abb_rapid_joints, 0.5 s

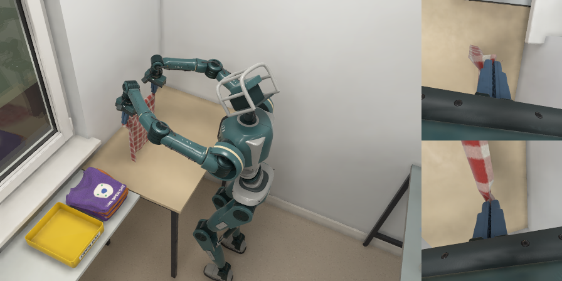R joints 108 16 -97 53 -85 93 -54, 623 -149 323, 17 -8 -98, 99 0 17, 2. L joints 108 12 -100 50 -86 96 -63, 621 142 323, 15 17 -97, 98 -17 12, 2. Torso joints 414. Base. Camera -294 1312 1649, 25 -67 -70, -91 -42 7
T_ROB_R: MoveAbsJ [107.6,16.1,-97.1,53.2,-84.6,93.3,-53.7], vmax, fine, tool0;
T_ROB_R: g_MoveTo 1.9;
T_ROB_L: MoveAbsJ [108.2,11.7,-99.6,49.9,-85.9,96.2,-62.7], vmax, fine, tool0;
T_ROB_L: g_MoveTo 1.8;
Set_torso [414.1];
Set_base [0.0,0.0,0.0];

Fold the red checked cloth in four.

T_ROB_R: MoveAbsJ [105.6,12.0,-98.3,45.0,-87.3,89.8,-58.0], vmax, fine, tool0;
T_ROB_R: g_MoveTo 0.0;
T_ROB_L: MoveAbsJ [106.1,7.3,-101.4,41.6,-89.3,92.4,-69.4], vmax, fine, tool0;
T_ROB_L: g_MoveTo 0.0;
